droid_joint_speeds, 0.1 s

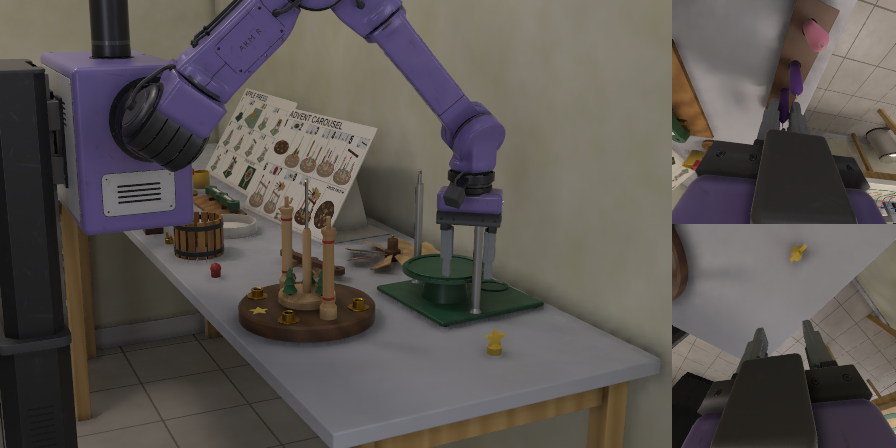R joints 145 17 -7 101 -1 -49 -44, 499 -360 172, 0 0 -100, 79 -62 0, 52. L joints 148 125 48 79 -94 -108 -89, 268 747 69, -1 17 -98, -100 -3 0, 18. Torso joints 754. Base. Camera -245 -1464 591, 41 87 -26, 90 -43 0

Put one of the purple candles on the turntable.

[0.00, 0.00, 0.00, 0.00, 0.00, 0.00, 0.00, 0.45, 0.00, 0.00, 0.00, 0.00, 0.00, 0.00, 0.00, 1.00, 0.000, 0.000, 0.000, 0.00]
